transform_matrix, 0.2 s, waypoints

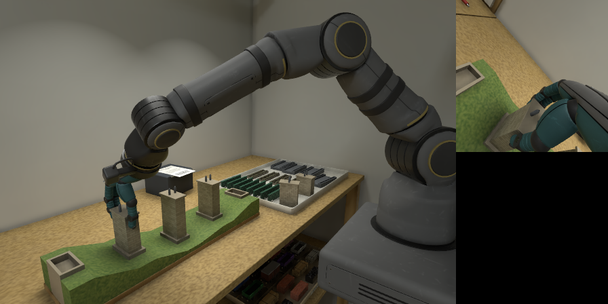R 468 389 948, 4 -1 -100, 100 1 4, 44, tips 13 10 105, 18 67 105, 3 67 105. Base. Camera 6 622 1181, 64 -74 -23, -76 -65 -1
matrix: -0.010 0.999 0.042 0.468 1.000 0.011 -0.013 0.389 -0.014 0.042 -0.999 0.948; gripper: 0.044; thumb: 0.013 0.010 0.105; index: 0.018 0.067 0.105; middle: 0.003 0.067 0.105
base: 0.000 0.000 0.000

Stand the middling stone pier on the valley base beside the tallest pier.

matrix: -0.009 0.999 0.043 0.468 1.000 0.010 -0.014 0.388 -0.014 0.043 -0.999 0.948; gripper: 0.037; thumb: 0.012 0.010 0.105; index: 0.018 0.066 0.105; middle: 0.003 0.066 0.105
